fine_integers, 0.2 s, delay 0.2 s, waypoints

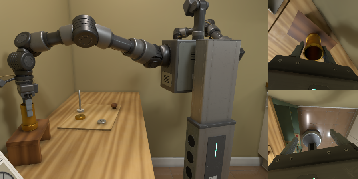R 607 -181 1081, 0 0 -100, 0 -100 0, 110. L -36 847 1003, 0 0 -100, 94 35 0, 60. Base. Camera -897 639 1283, 93 -28 -23, -28 -96 0
60660,-18089,108146,31414,-6,-3,11000,-3602,84699,100311,-17862,-25815,42,6037,0,0,0

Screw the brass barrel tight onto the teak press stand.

60670,-18124,108217,31415,-5,-2,11000,-3606,84759,100329,-17974,-25742,68,4148,-1,-1,-11
